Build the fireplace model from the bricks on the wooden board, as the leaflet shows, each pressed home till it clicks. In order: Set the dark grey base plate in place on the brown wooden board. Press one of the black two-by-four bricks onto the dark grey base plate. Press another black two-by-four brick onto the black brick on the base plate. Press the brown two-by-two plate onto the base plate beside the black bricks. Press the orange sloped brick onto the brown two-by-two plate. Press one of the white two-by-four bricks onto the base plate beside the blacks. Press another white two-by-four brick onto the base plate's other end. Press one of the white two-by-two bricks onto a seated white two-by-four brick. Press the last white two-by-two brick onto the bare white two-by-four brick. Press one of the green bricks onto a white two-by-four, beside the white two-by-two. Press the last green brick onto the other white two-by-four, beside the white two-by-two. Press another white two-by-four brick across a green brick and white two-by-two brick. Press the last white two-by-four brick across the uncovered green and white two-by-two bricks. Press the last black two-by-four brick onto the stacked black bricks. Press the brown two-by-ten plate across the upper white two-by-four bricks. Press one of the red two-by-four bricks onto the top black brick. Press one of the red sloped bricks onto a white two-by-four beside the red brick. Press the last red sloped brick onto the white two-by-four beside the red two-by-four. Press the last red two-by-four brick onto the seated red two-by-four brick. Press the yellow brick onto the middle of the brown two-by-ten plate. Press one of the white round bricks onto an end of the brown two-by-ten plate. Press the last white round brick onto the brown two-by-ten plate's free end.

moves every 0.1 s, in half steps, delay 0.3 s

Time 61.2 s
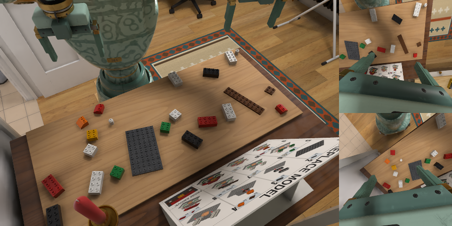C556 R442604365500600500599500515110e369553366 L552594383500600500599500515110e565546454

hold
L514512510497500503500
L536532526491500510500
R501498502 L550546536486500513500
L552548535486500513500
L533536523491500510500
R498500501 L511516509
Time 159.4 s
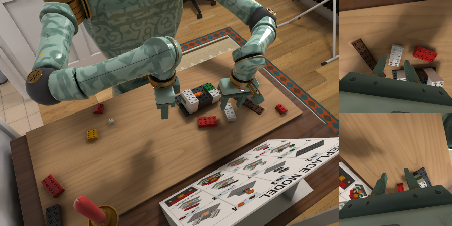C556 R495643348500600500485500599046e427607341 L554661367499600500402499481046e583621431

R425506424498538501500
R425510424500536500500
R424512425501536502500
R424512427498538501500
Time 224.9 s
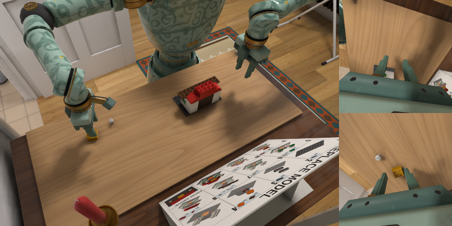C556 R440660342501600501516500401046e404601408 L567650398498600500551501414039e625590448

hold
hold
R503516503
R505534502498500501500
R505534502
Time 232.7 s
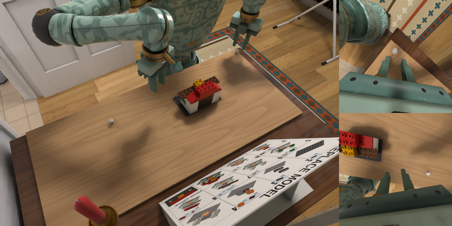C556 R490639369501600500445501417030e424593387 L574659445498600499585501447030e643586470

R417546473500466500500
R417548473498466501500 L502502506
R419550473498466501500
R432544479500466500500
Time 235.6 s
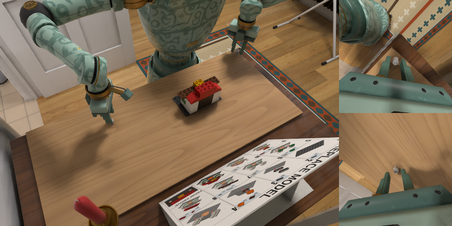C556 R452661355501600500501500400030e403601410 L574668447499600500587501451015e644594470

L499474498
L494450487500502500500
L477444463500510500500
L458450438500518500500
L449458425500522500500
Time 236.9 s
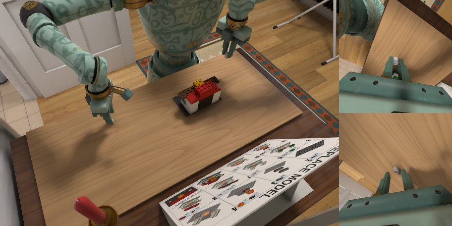C556 R452661355501600500501500400030e403601410 L554647416499600501569501428014e622580448

L460514438498520501500
L479524465497512499500
L497528491
L503518503
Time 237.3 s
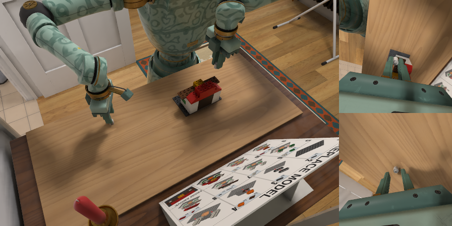C556 R452661355501600500501500400030e403601410 L541644398499600502556502417014e606583438

L504508505498500501500
hold
hold
hold
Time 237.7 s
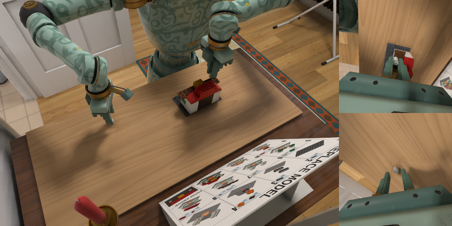C556 R452661355501600500501500400030e403601410 L538648393499600501551501414014e601587436

hold
L502500506
L501500508
hold
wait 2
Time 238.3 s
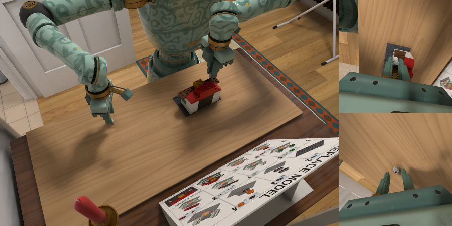C556 R452661355501600500501500400030e403601410 L538648393499600501551501414014e602588436

R501508502498500501500 L502500499
R499518503 L502502495
R499524503 L503508497
R501522504 L503512501
R501520504 L502512506
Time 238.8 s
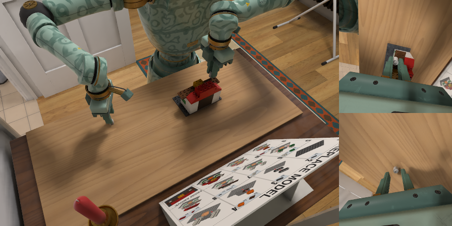C556 R452662355501600500501500400030e403601410 L538648393499600501551501414014e601587436

R501518504 L502512506
L501516504
L501522504
L501524504
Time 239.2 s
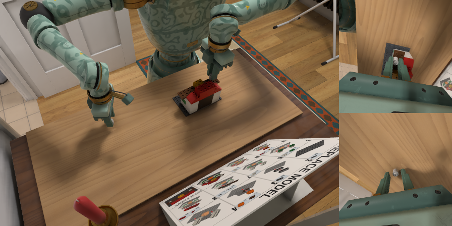C556 R452667355501600500501500400030e403601410 L538649392499600501551501414014e601589435

hold
L501516504
L501510504
hold
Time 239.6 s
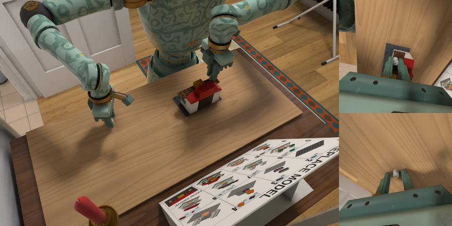C556 R452668355501600499501499400030e403601410 L539650392499600500551501414015e601589435

L499508503
hold
hold
L501508504
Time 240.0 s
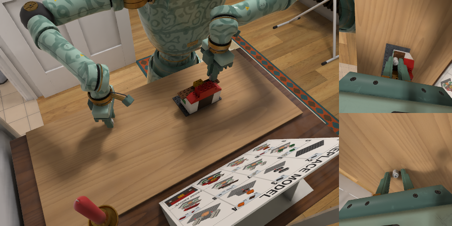C556 R452668355501600500501500400030e403601410 L539650392499600501551501414014e601589435

hold
R501502504
hold
hold
R501500502
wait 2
L501506504499500503500
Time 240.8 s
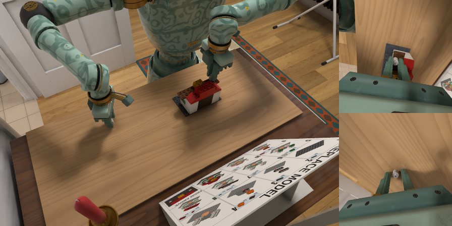C556 R451668355501600500501500400030e403601410 L538650392499600500551501414014e601589435

L501502504498500505500
L499502503
hold
L499502503
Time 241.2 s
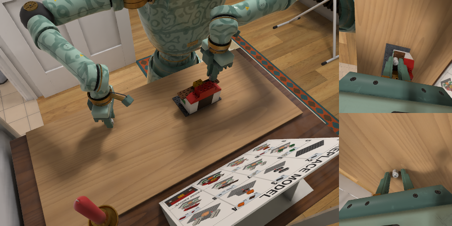C556 R451668355501600500501500400030e403601410 L538650392498600500551501414014e602590435

hold
L501504504
L501506504
L501512504
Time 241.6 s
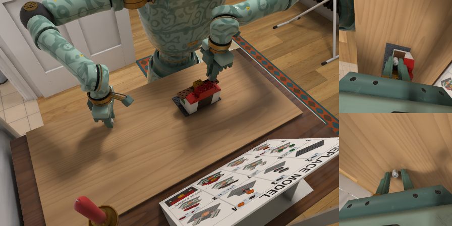C556 R451668355501600500501500400030e403601410 L538650392497600500551501414014e602590436

L501520504
L501518504
L503516503
L503512503
L503506503
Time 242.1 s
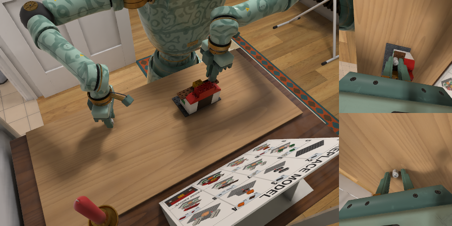C556 R451668355501600499501499400030e403601410 L538651392497600499551501414014e602591435

hold
hold
L502502506
hold
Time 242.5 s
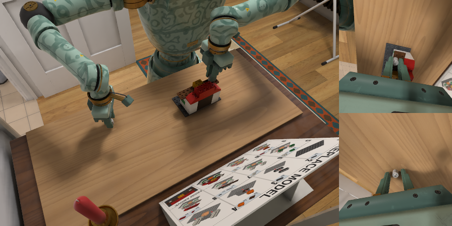C556 R451668355501600500501500400030e403601410 L538651392497600500551501414014e602591435

hold
hold
L501502504500500500510
L501502504500500500509
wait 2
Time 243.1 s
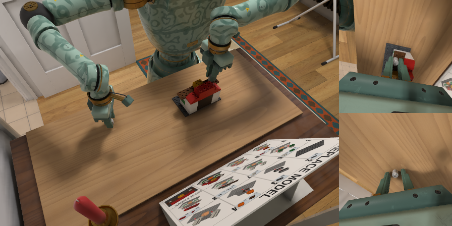C556 R451668355501600500501500400030e403601410 L538651392497600499551501414014e602590435

L501494504
L501480504
L503470503
L501470504501500497500
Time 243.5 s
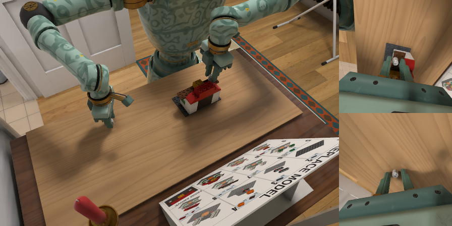C556 R451668355501600500501500400030e403601410 L538651392497600500551501414023e602591435

L501476504
L501488504501500497500
L501498504
hold
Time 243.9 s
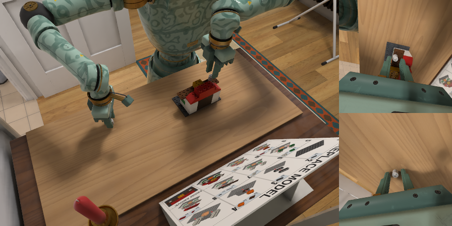C556 R451668355501600500501500400030e403601410 L538645392497600500551501414023e601587436

L501502504500500500477
hold
hold
hold
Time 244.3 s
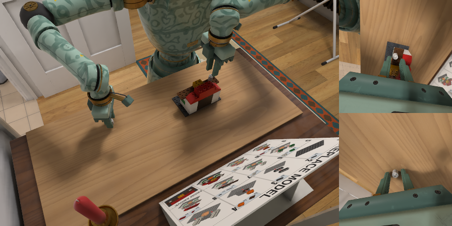C556 R451668355501600500501500400030e403601410 L538644392498600501551501414023e600585436

hold
hold
L502510506
L502518506
L501520504
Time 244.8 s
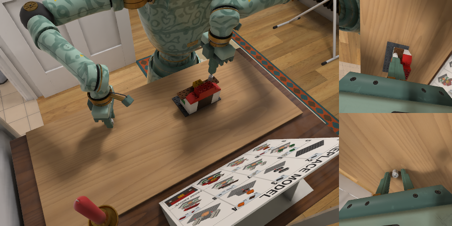C556 R451668355501600500501500400030e403601410 L538644392498600501551501414000e600585436

L501518504
L501526504
L502534506
L504536507
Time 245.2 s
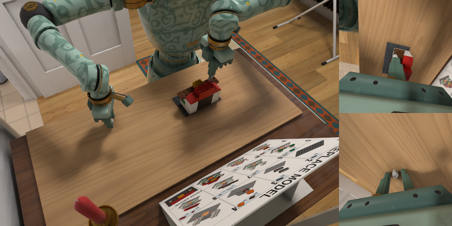C556 R451668355501600500501500400030e403601410 L538647392498600501551502414000e600587435

L504534507502500499500
R503502501 L504516507
L504498507
L504486507
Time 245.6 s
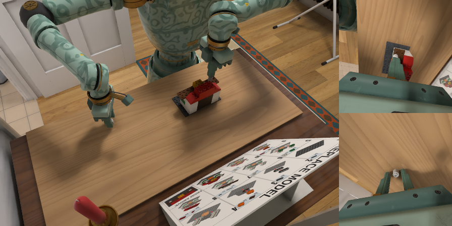C556 R451668355501600499501499400030e403601410 L537647391498600499551500414000e600588435

L502480506
L501488504
hold
hold
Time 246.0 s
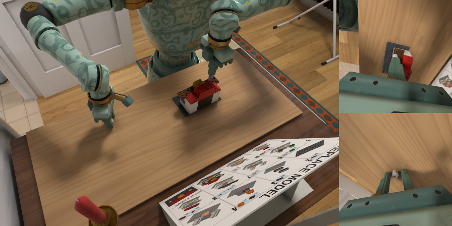C556 R451668355501600500501500400030e403602410 L538645392498600500551501414000e601587436

L502500506
R501500504500500500470
hold
hold
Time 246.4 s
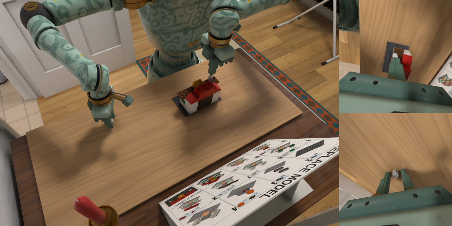C556 R451668355501600500501500400030e403601410 L538644392498600501551501414000e600586436

hold
R504496505 L504498505
R508472506 L513480513
R518446511 L527462523
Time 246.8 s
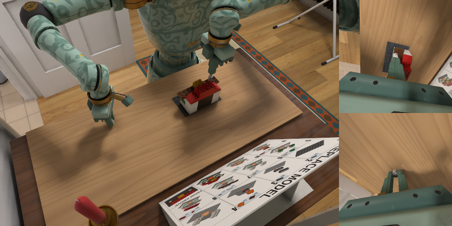C556 R451668355501600500501500400014e403601410 L538644392498600501551501414000e600585436

R549440521500490500500 L549462538
R578448530501480502500 L569472553
R594456533501478502500 L581482557
R596460535502478499500 L581488559
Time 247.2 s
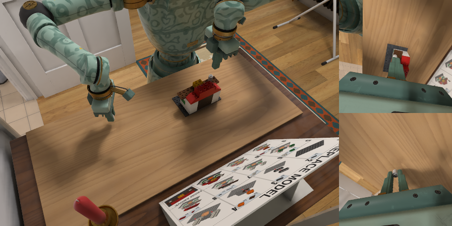C556 R454660356501600499502499400014e403601410 L541638395498600500551501414000e604582438

R597464537502478499500 L580496561
R597468537500476500500 L580504559
R598472538499476498500e556486447 L567514547
R600474538501478497500 L548520534
